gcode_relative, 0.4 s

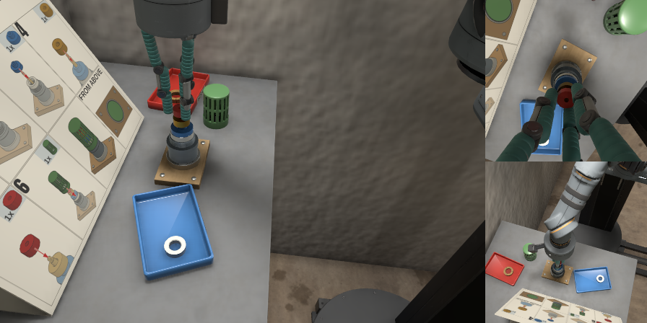R 560 -118 134, 0 0 -100, -35 -94 0, 23. Base. Camera 438 352 485, 2 -71 -70, -99 -9 7

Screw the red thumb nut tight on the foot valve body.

G91 G1 X0.0 Y-0.3 Z-0.1 A0.0 B0.0 C1.0 S34.0
